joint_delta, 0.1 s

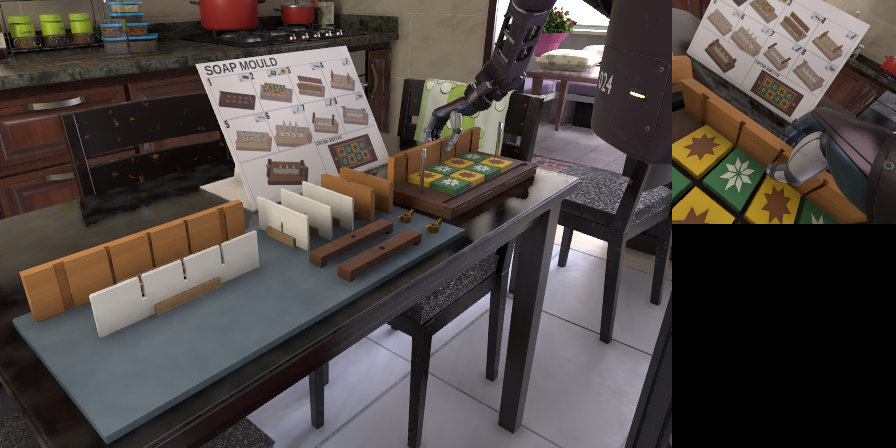R joints 30 98 -117 61 61 46 78, 174 -661 836, 21 21 -95, 82 -57 6, 28, tips 13 19 105, 17 60 105, 3 60 106, -11 60 103, -23 62 92. Torso joints 672. Base. Camera 349 471 1166, 4 -91 -42, -100 -4 -1

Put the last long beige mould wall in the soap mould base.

R496541542538456477518502t500500500i500501500m501501500r501501500l500501500 B500500500
